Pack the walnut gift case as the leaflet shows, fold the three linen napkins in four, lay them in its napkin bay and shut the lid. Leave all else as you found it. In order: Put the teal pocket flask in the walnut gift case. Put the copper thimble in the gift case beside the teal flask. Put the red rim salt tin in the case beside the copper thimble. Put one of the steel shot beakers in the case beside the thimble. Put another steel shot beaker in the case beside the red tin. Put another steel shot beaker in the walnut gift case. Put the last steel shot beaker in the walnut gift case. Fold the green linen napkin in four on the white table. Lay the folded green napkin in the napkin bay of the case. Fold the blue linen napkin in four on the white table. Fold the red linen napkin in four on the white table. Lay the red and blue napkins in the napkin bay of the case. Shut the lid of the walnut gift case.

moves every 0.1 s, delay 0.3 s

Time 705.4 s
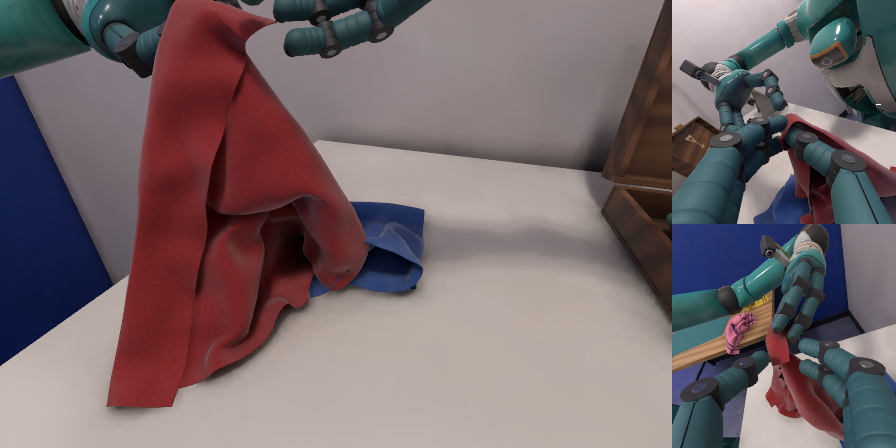C531 R490495309412543519537538585029t500477646i512522647m488523647e600462253 L477496314574505433443557441000t500508646i512496647m488496647e394507291 E520531

R494502500
hold
hold
hold
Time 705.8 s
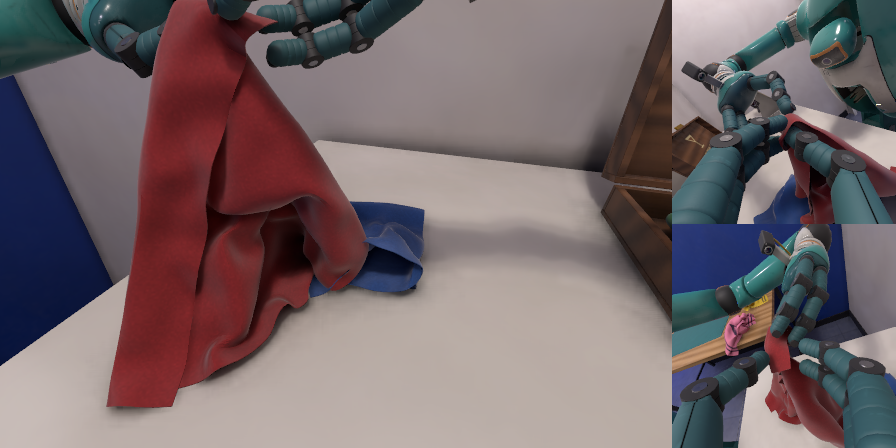C531 R488497310412543519537538585029t500477646i512522647m488523647e598462254 L477496314574505433443557441000t500508646i512496647m488496647e394507291 E520531

Rt500506500i500494500m500494500
hold
Rt500506500i500494500m500494500
Rt500506500i500494500m500494500
Rt500506500i500494500m500494500
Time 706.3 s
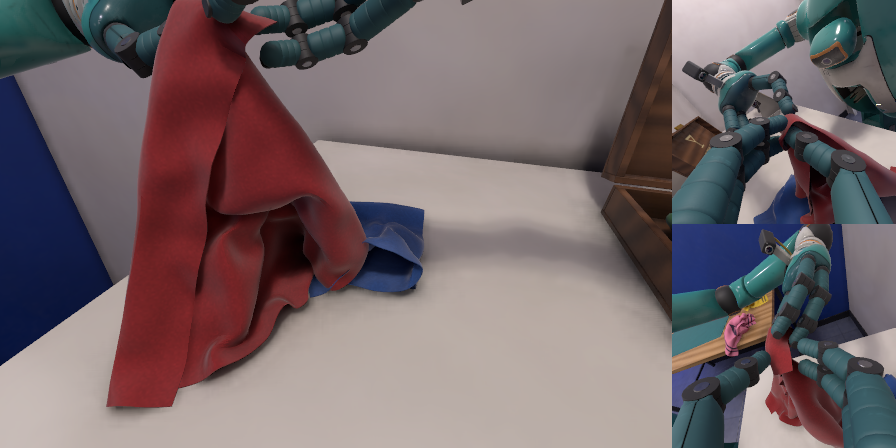C531 R487497310412543519537538585021t500481646i512519647m488519647e598462254 L477496314574505433443557441000t500508646i512496647m488496647e394507291 E520531

Rt500506500i500494500m500493500
Rt500506499i500494499m500493499
Rt500506499i500494499m500493499
Rt500505500i500494500m500494500
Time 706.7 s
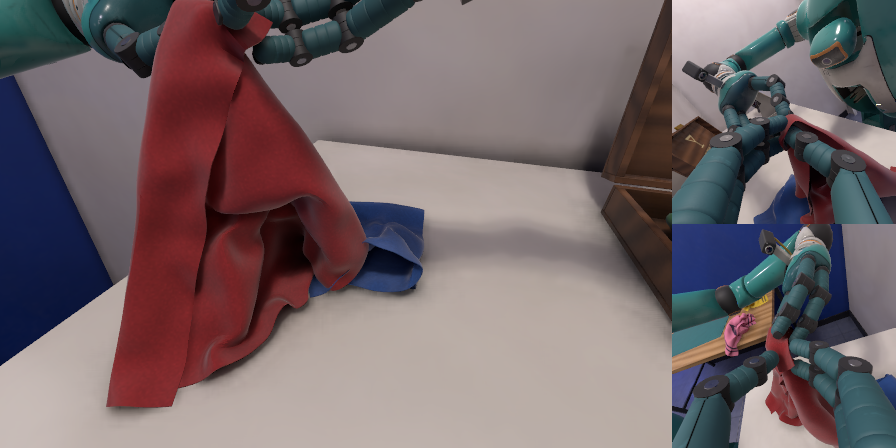C531 R487497310412543519537538585007t500488646i512512647m488512647e598462254 L477496314574505433443557441000t500508646i512496647m488496647e394507291 E520531

Rt500504500i500495500m500495500
Rt500505500i500494500m500494500
Rt500506499i500493499m500494499
Rt500510495i500491496m500491496
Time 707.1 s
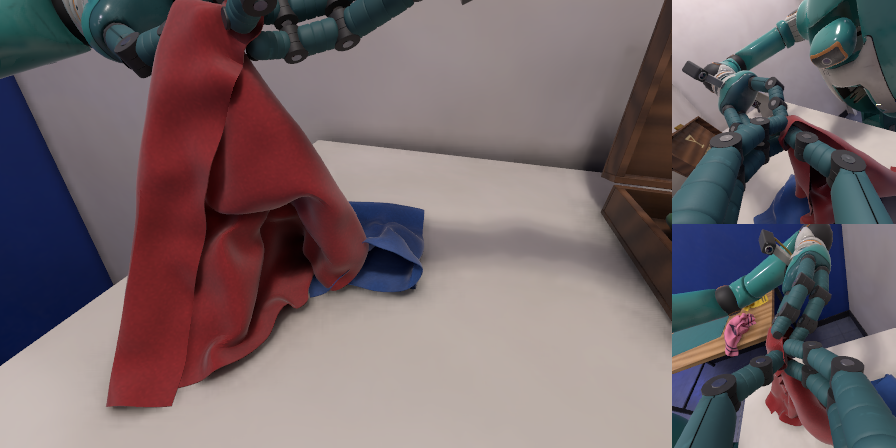C531 R487497310412543519537538585000t500493646i512507648m488506648e598462254 L477496314574505433443557441000t500508646i512496647m488496647e394507291 E520531

Rt500520489i500483491m500483491
Rt500526484i500477488m500478488
hold
hold
Ri500480489
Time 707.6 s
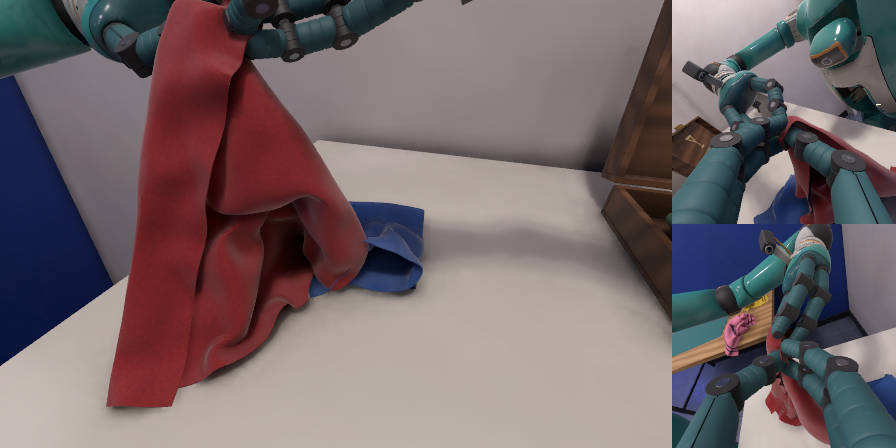C531 R487497310412543519537538585000t500496645i512505648m488503647e598462254 L477496314574505433443557441000t500508646i512496647m488496647e394507291 E520531

hold
hold
hold
hold
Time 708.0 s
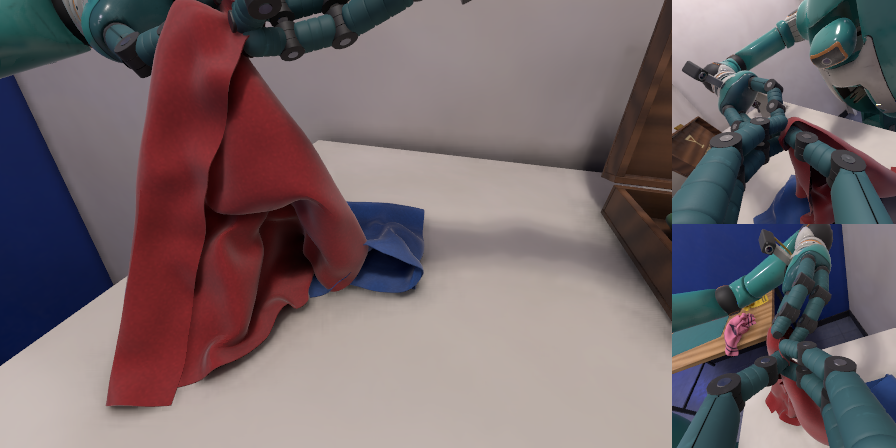C531 R487497310412543519537538585000t500498644i512504647m488502647e598462254 L477496314574505433443557441000t500508646i512496647m488496647e394507291 E520531

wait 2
Lt500479488i500517491m500516491
Lt500494495i500502496m500501496
Lt500511499i500486499m500486499
Lt500516500i500482500m500482500
Lt500517501i500482501m500483501
Lt500509500i500490500m500491500
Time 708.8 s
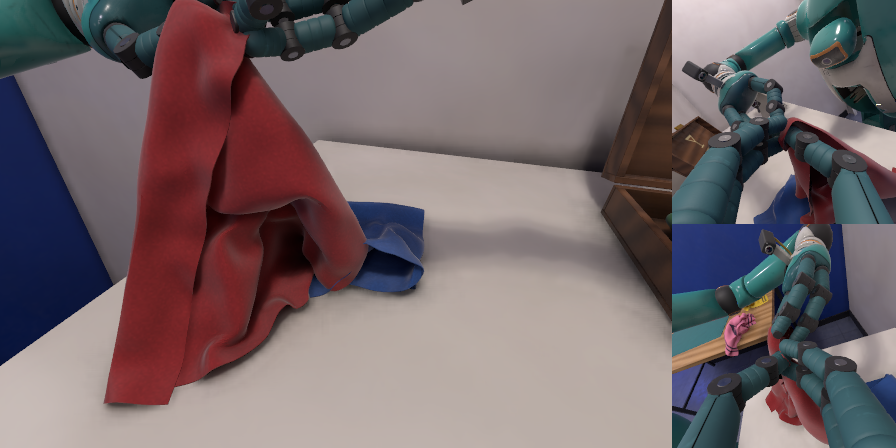C531 R487497310412543519537538585000t500498644i512504647m488502647e598462254 L477496314574505433443557441000t500509644i512493646m488492646e394507291 E520531

Lt500503500i500497500m500497500
hold
Lt500499500
hold
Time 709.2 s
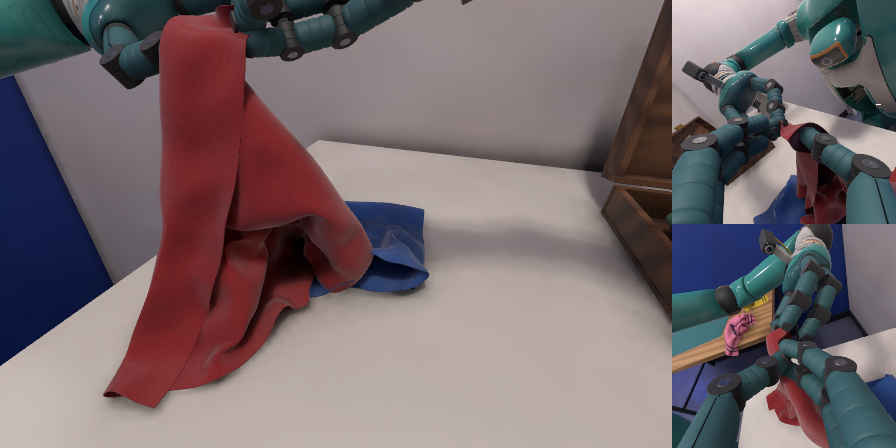C531 R487497310412543519537538585000t500498644i512504647m488502647e598462254 L477496314574505433443557441031t500525645i512477646m488477646e394507291 E520531

hold
hold
hold
hold
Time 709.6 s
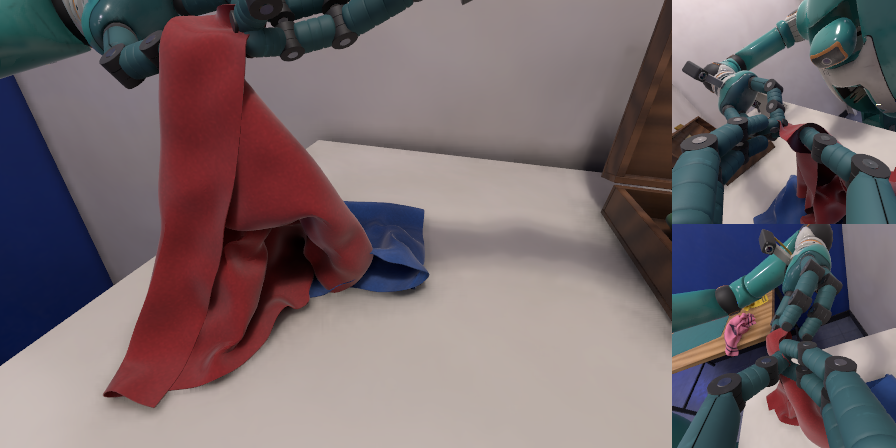C531 R487497310412543519537538585000t500498644i512504647m488502647e598462254 L477496314574505433443557441030t500524645i512477647m488477647e394507291 E520531

hold
hold
hold
L497500503
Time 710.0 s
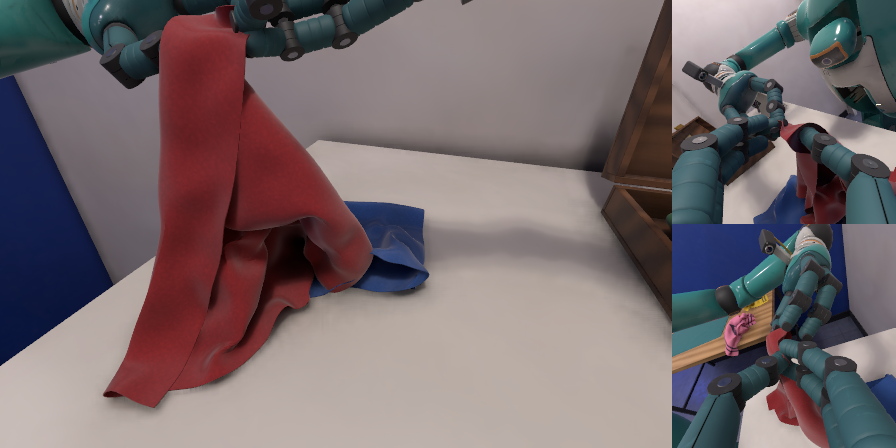C531 R487497310412543519537538585000t500498644i512504647m488502647e598462254 L477496314574505433443557441030t500524645i512477647m488477647e394507291 E520531

R501499500 L494500505
R501498500 L491499508
R501497499 L488499510
R501497499499501500500 L486499512
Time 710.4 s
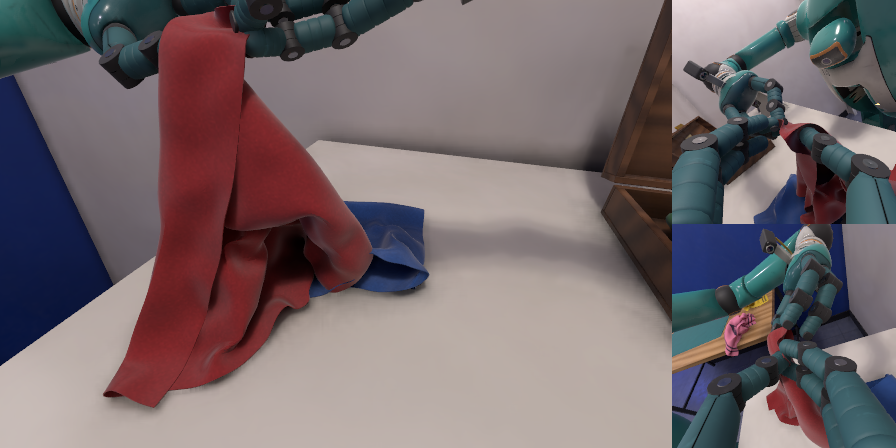C531 R487497310412543519537538585000t500498644i512504647m488502647e598462254 L476496315574505433443557441030t500524645i512477647m488477647e394506291 E520531

R501497499498502500500 L486500512499499502500
R501496499496503500500 L487501511498497504500
R501495498494505500500 L488503508497496505500
R500495499492506500500 L490504505496496506500
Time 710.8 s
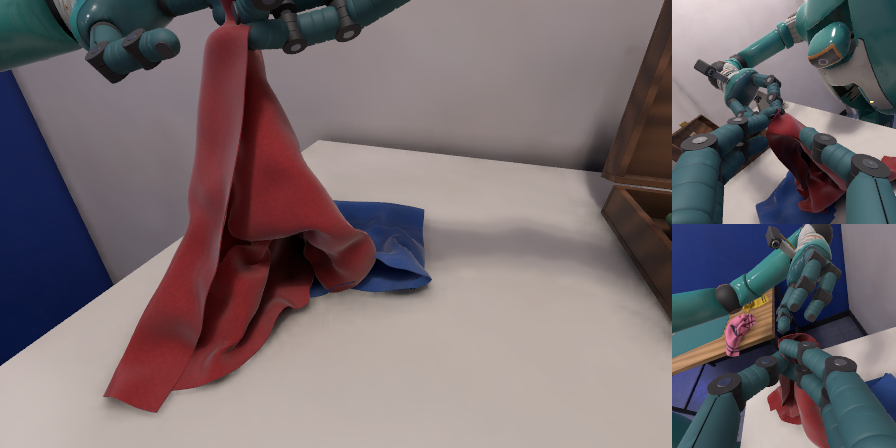C531 R488495309412543520538539584000t500498644i512504647m488502647e598460254 L470496320575506434443556440030t500524645i512477647m488477647e394504292 E520531

R500496499491507500500e497479500 L493504503496495507500
R500496499492507500500e497478499 L494504502496495508500
R500496500492507500500e497480499 L494504502497495508500
R500495499492507500500e496482499 L494504503497495507500
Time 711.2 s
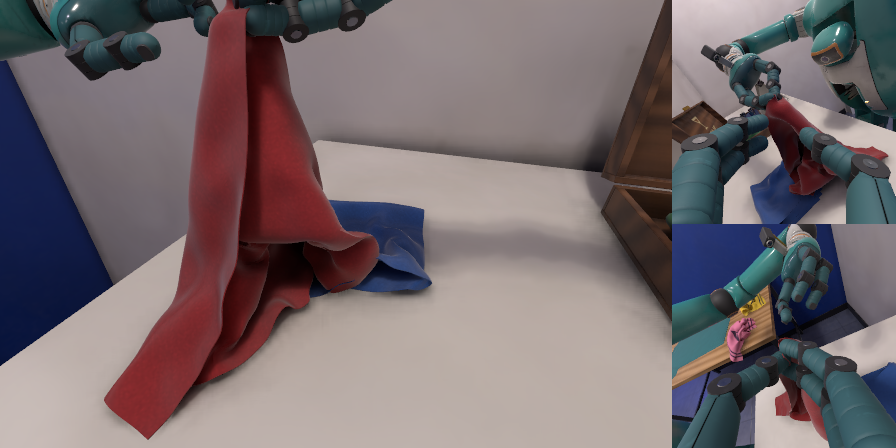C531 R488493309414545522544548576000t500498644i512504648m488502647e598453254 L466498323578509438442547434030t500524645i512477647m488477647e391502291 E520531

R500497499491507500500e496482499 L494505503496494507500
R500496500492507500500 L494504502496495507500
R500496500492506500500 L494504502496495507500
R500495500492506500500 L494503502496495507500
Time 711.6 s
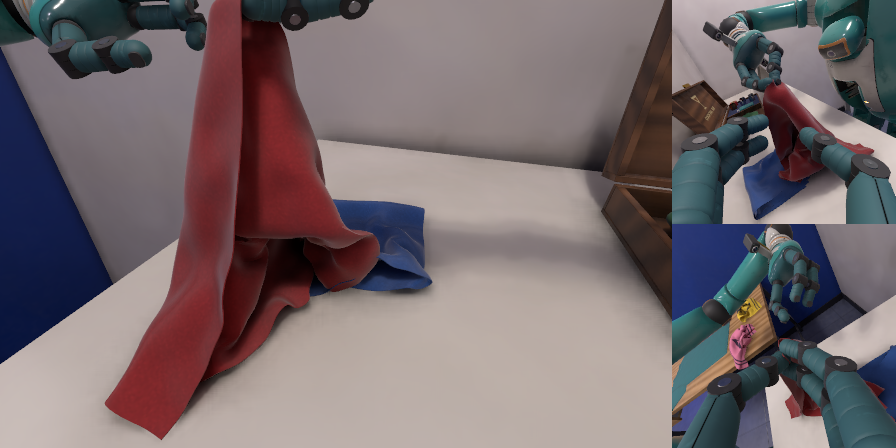C531 R488491309416548525552557564000t500498644i512504648m488503647e596445253 L464499324582515444443537427030t500524645i512477647m488477647e386500289 E520531

R500496500491507500500 L494504502496495507500
R499496499491507500500e495487498 L494504502497495507500
R500496499492507500500 L494504502497495507500
R500496499492507500500 L494504503496494507500
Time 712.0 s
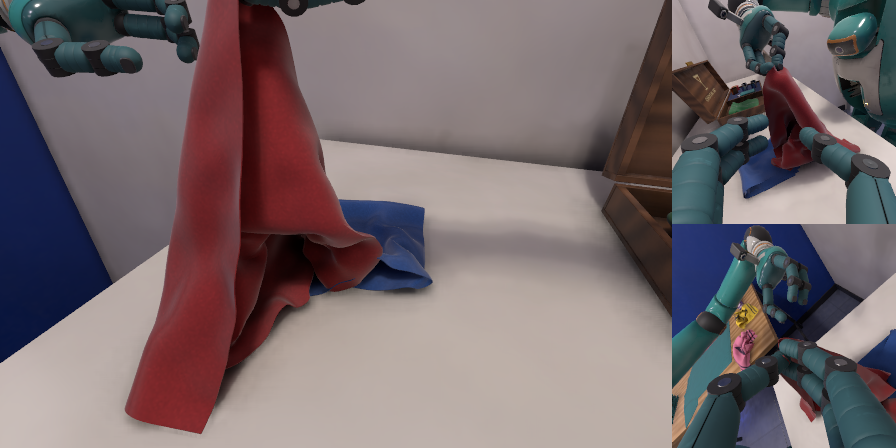C531 R488489309418551527557564551000t500498644i512504648m488503648e594437252 L461501325584520449445527421030t500524645i512477647m488477647e382497287 E520531

R500496500491507500500 L494505502496494508500
R499496500491506500500 L494504502496495508500e491488496
R500496500492506500500e497492498 L494503502496495507500
R500496499492507501500e498493498 L494503502497496506500
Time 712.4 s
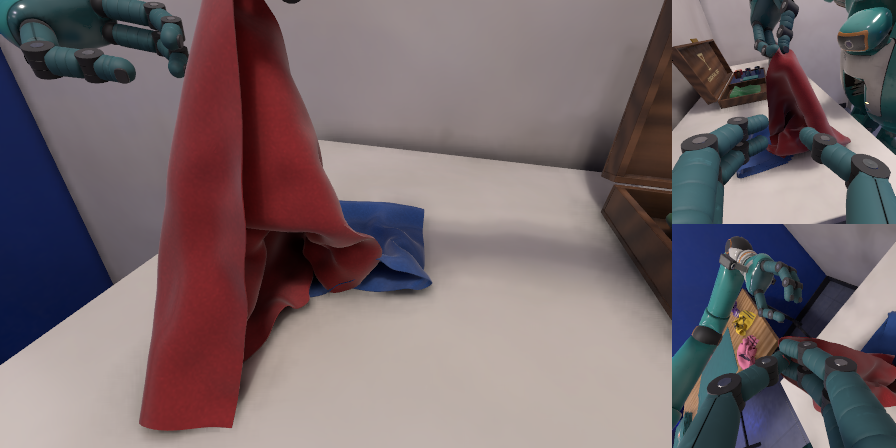C531 R488488308421554529561570536000t500498644i512504648m488503648e591432251 L459503326585527455450516415030t500524645i512477647m488477647e378494285 E520531

R500496499492507501500 L494504502498496505500
R500496500492507500500 L495504501498497504500
R500496500492506500500 L495504500499498504500
R500497500492506500500t500521487 L495505499500498503500
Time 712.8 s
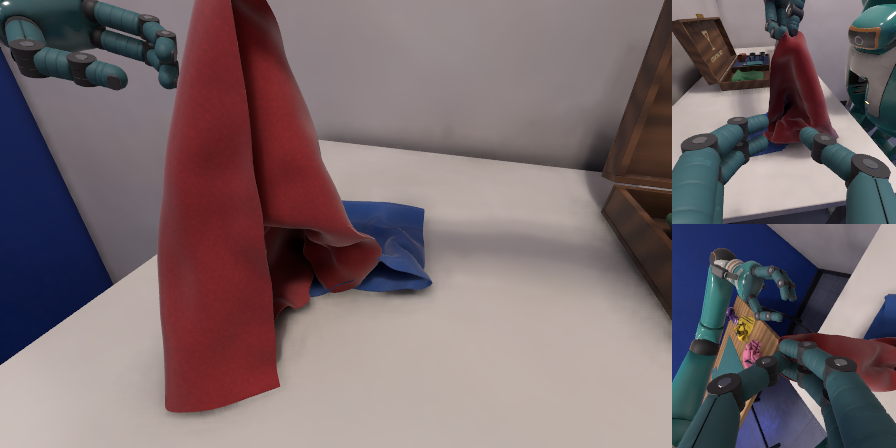C531 R488486308423557530563574521000t500498644i512504648m488503648e590428251 L456505327585533459454508411030t500524645i512477647m488477647e375490283 E520532

R500499500492506501500e497496499 L495505499500498502500
R500497500493506501500 L495504499500499502500
R500496499493506501500 L495504499500499502500
R500497500492507501500 L495505499500499502500
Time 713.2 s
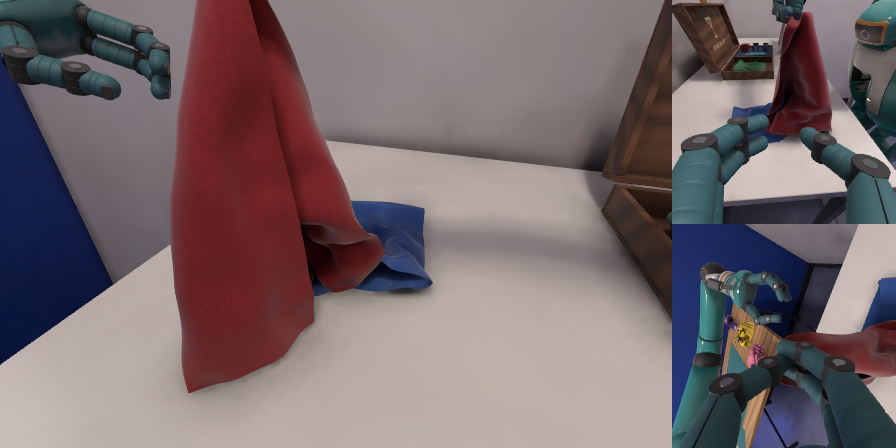C531 R488485308426560530564577506000t500501643i512501646m488503648e587424250 L454507327585536461457505410030t500524645i512477647m488477647e373489282 E520532

R499497500492507501500 L495504499
R500497500493506500500t500518489 L496504499500499502500
R500497500493506500500 L496504499500498502500
R500496500492506501500 L495504499
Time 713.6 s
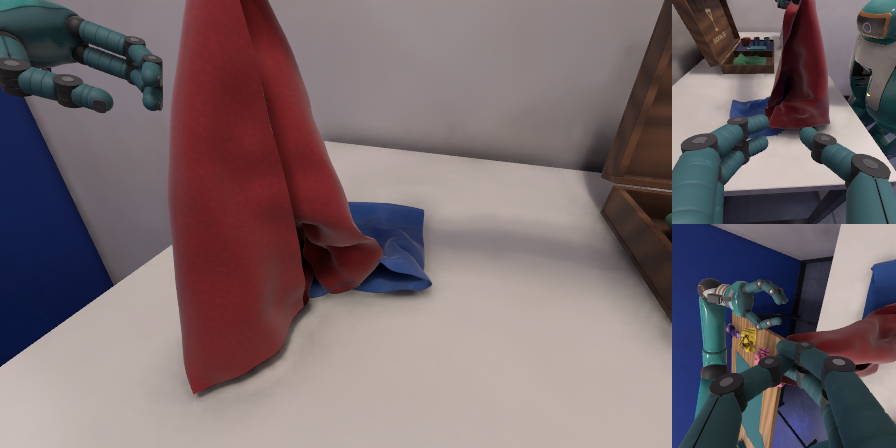C531 R488484308427562530563578492000t500501643i512501646m488503648e585420249 L452509327584538462458504409030t500524645i512477647m488477647e372488280 E520531

R500497500492506501500 L495505499500499502500
R500497500493506501500 L495505499
R500497500493506500500 L495504499500499502500
R500497499492506500500 L495504499500499502500
